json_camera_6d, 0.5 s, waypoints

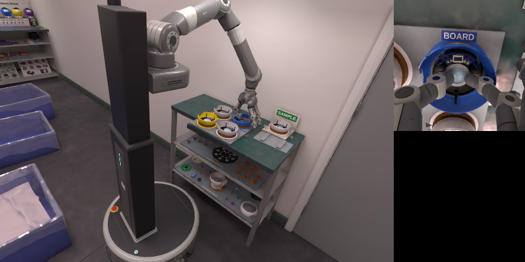R 287 -77 1349, -9 84 54, 75 41 -52, 16, tips 0 -21 175, 30 97 176, 0 18 178, -30 97 175. Base. Camera 674, 9 -84 -53
{"arm": {"position": [0.287, -0.077, 1.349], "rotation": [0.655, -0.355, 0.667, 0.750, 0.411, -0.518], "gripper": 0.016, "thumb": [0.000, -0.021, 0.175], "index": [0.030, 0.097, 0.176], "middle": [0.000, 0.018, 0.178], "ring": [-0.030, 0.097, 0.175]}, "base": [0.000, 0.000, 0.000]}

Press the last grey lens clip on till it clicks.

{"arm": {"position": [0.288, -0.077, 1.349], "rotation": [0.655, -0.352, 0.669, 0.750, 0.406, -0.522], "gripper": 0.016, "thumb": [0.000, -0.021, 0.178], "index": [0.030, 0.097, 0.176], "middle": [0.000, 0.019, 0.180], "ring": [-0.030, 0.096, 0.175]}, "base": [0.000, 0.000, 0.000]}
